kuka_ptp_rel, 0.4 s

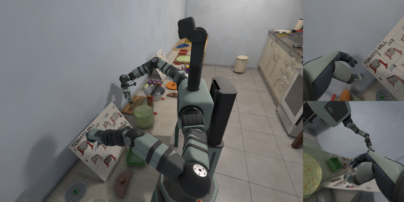R joints 114 43 38 78 -31 -77 -86, 479 -158 1001, -16 47 -87, -30 82 49, 30, tips 13 18 104, 20 61 106, 6 61 105, -9 34 55. L joints 171 79 27 123 36 10 -65, 523 307 1101, 49 -13 -86, -83 23 -51, 30, tips 13 -18 105, 20 -61 105, 5 -61 105, -8 -34 55. Torso joints 701. Base. Camera 187 729 1629, 12 -81 -57, -99 -10 -5

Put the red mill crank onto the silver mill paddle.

R: PTP_REL {A1 -0.08, A2 -0.12, A3 0.09, A4 -0.09, A5 0.04, A6 0.03, A7 0.05}
R: GRIP(29.9)
L: PTP_REL {A1 -0.06, A2 0.09, A3 -0.05, A4 -0.17, A5 -0.09, A6 -0.10, A7 -0.18}
L: GRIP(30.6)
SET_base({forward 4.8, left 13.5, turn_left 0.63})
